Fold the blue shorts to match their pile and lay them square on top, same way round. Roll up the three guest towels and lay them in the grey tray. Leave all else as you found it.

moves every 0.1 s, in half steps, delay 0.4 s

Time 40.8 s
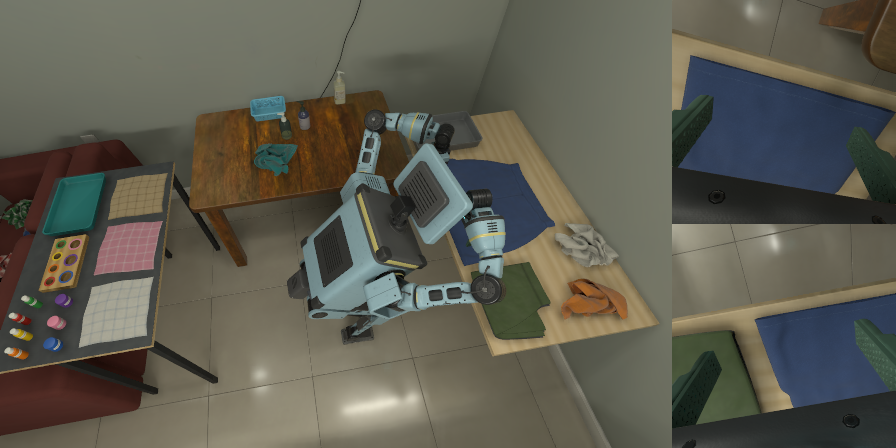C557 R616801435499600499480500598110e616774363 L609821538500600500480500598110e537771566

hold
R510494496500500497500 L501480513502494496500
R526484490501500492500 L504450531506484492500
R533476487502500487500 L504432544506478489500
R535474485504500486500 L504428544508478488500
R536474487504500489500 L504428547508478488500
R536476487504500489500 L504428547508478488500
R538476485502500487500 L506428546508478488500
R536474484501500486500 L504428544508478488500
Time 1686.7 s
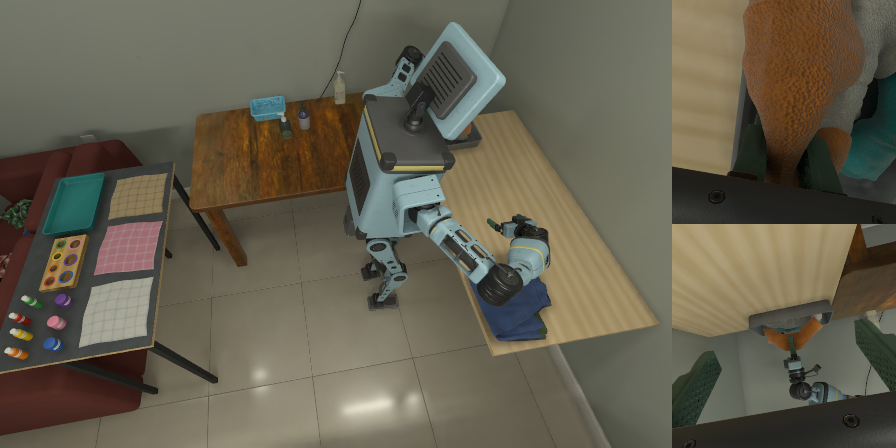C557 R656794447489557581401501486110e610738352 L643820605500600500486500599021e576734626

hold
hold
hold
hold
hold
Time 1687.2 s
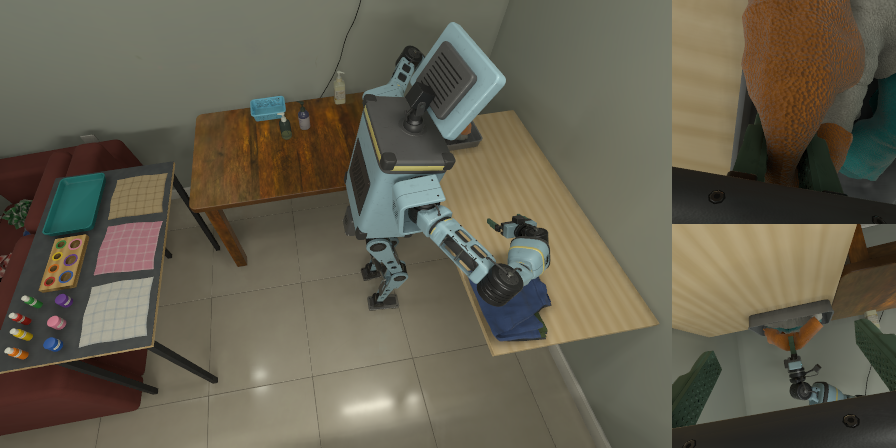C557 R656794447489557581401500486110e610738352 L643820605500600500486500599021e576734626

hold
hold
hold
L500504500
L500510500497502500500
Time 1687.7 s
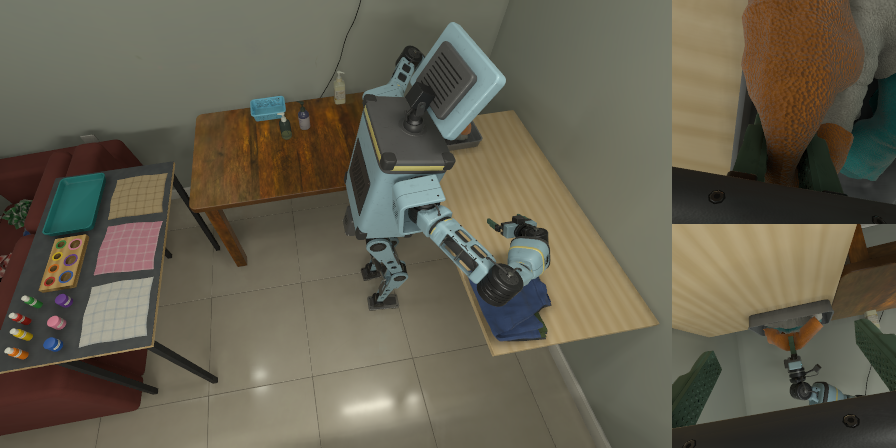C557 R656794447489557581401500486110e610738352 L643820605500600500486500599021e576734626

L500516500494502500500
L500518500493500498500
L500518500493500498500
L499518501493500498500
L499520501493500498500
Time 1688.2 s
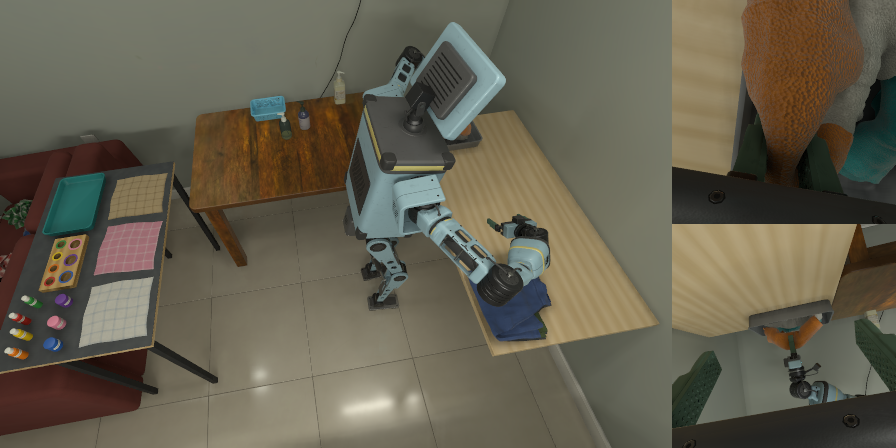C557 R656794447489557581401500486110e610738352 L643822605500600498486502599021e576734626

L500520500492502499500
L500518500492502499500
L501516499493500498500
L499516499494500500500
L500512500494500500500
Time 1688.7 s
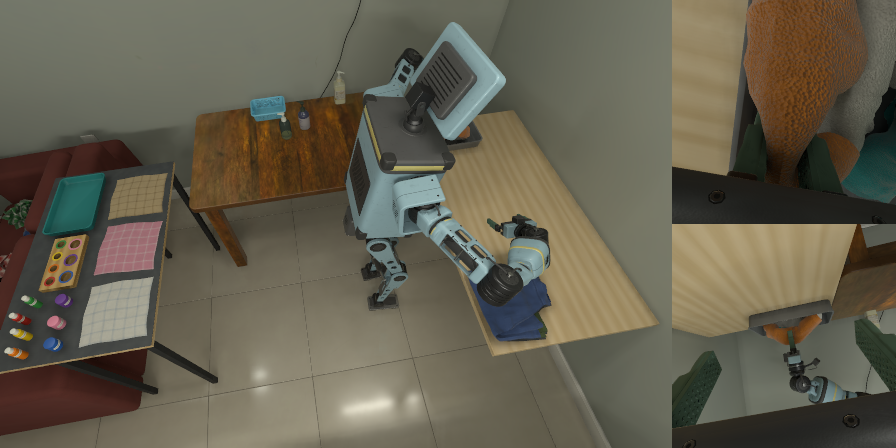C557 R656794447489557581401500486110e610738352 L643827605501600492486508599021e576737626

L500506500
hold
hold
hold
L500500500
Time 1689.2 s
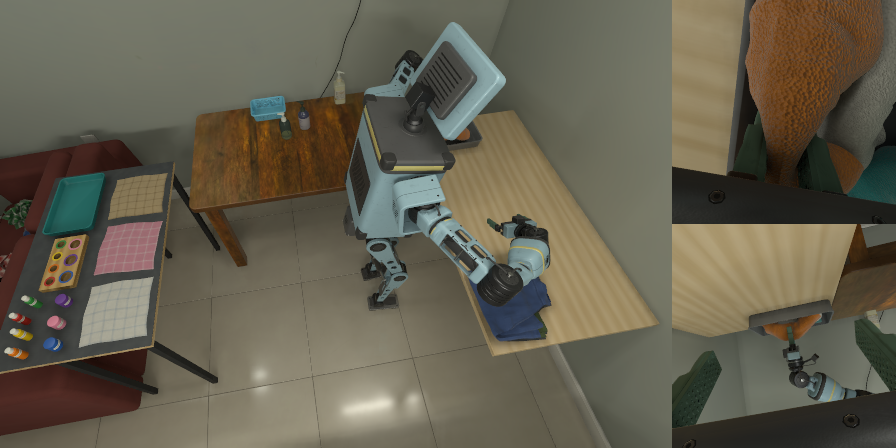C557 R656794447489557581401500486110e610738352 L643831605502599486486514598021e576739626

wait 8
L500504497
L500506494497500500500
L500508494
L502510496496500498500
L500512494496500498500
L500512494496500498500
L500514494494500500500
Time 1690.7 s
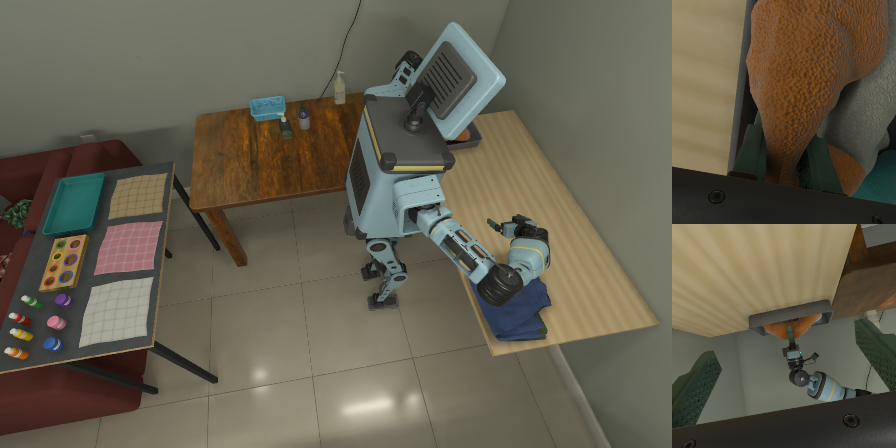C557 R656794447489557581401500486110e610738352 L643832604502599486486514598021e577739625

L500514494
L502514496497502500500
L500514497497500500500
L499516499497500500500
L500516500
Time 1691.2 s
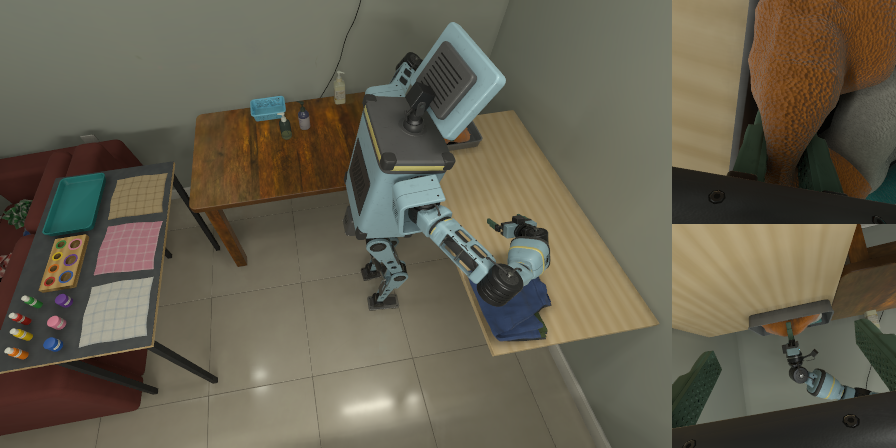C557 R656794447489557581401500486110e610738352 L643836603502598482486518597021e577741625

L501514499499500499500
L501514499
L499514499497500500500
L499514499
L501512499
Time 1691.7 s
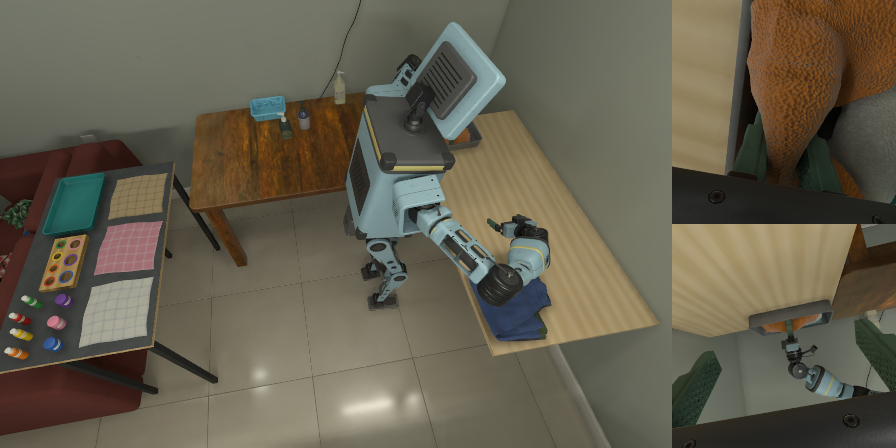C557 R656794447489557581401500486110e610738352 L644840602502598481486519597021e579743624

L501512499
L500510500
L499508501
L499506501
hold
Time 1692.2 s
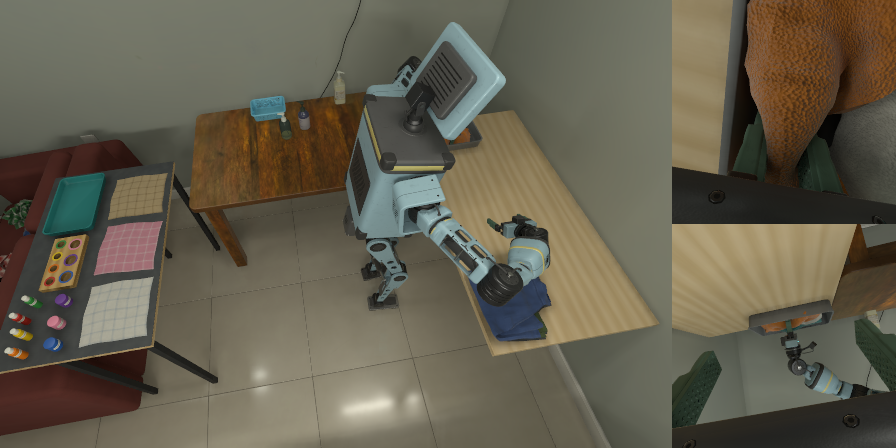C557 R656794447489557581401500486110e610738352 L644844602503598480486520597021e580745624

R500500500
hold
L500502500
hold
L500502500500500500510
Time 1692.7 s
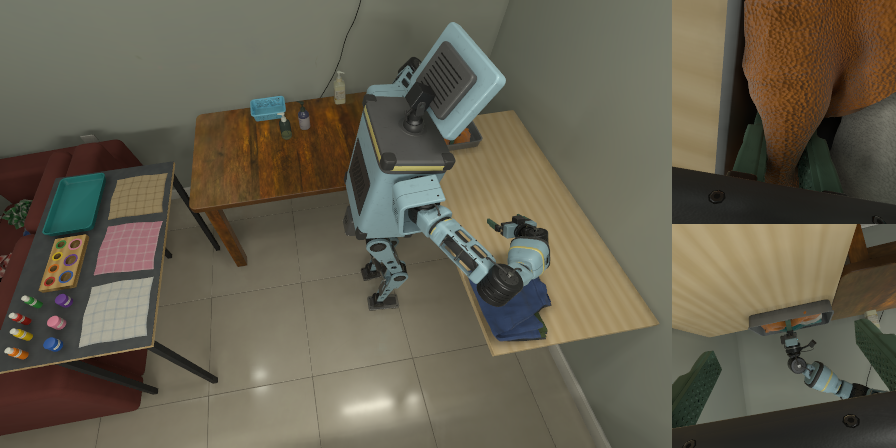C557 R656794447489557581401500486110e610738352 L644845602503598480486520597021e581746623

L500502503
L500502506503500500500
L498500507
L498500507504500502506
L499500508506500500500
L501500507506500500505
L500500506504500502500
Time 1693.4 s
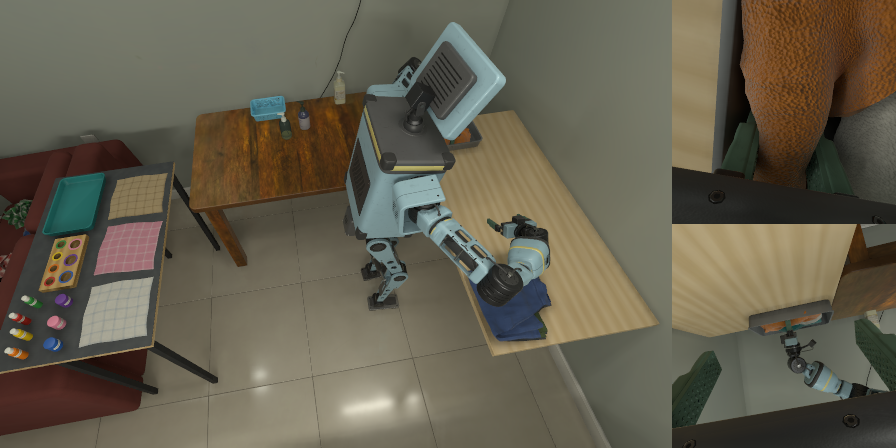C557 R656794447489557581401500486110e610738352 L644846603503598481486519597031e581746623

L498500504504500502500
L500496503503500500500
L500492500
L499486501503500500500
L499482501
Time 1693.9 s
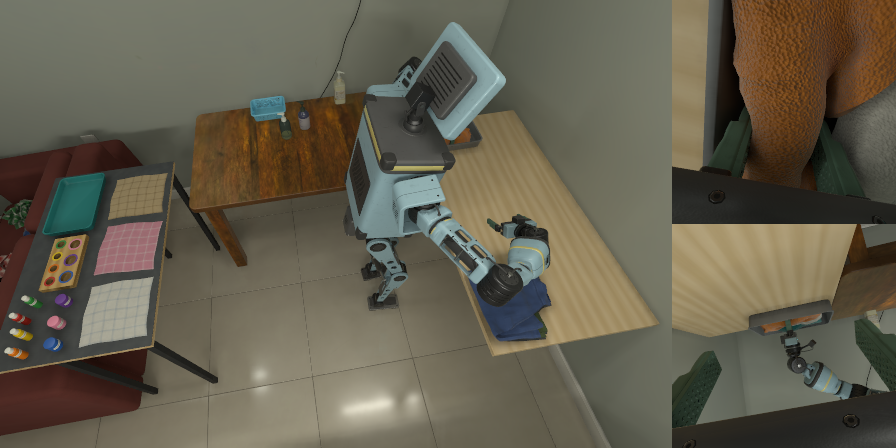C557 R656794447489557581401500486110e610738352 L643846605502599485486515598043e581745623

L500476503503500500500
L500470503506500500500
L500464503506500500500
L498460504504500502500
L500456506504500502500
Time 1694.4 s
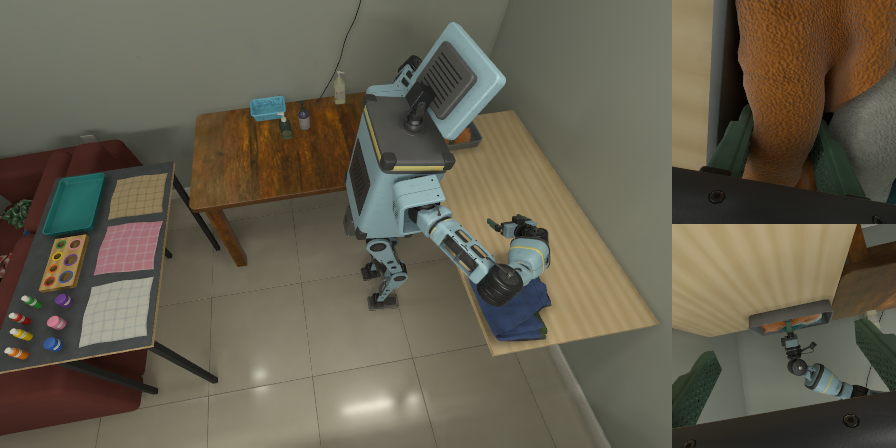C557 R656794447489557581401500486110e610738352 L643843605502599487486513598042e580744624

L501452504504500502500
L500452500504500502500e488476505
L499452499504500499507
L492450497506500500500
L488446495504500502513
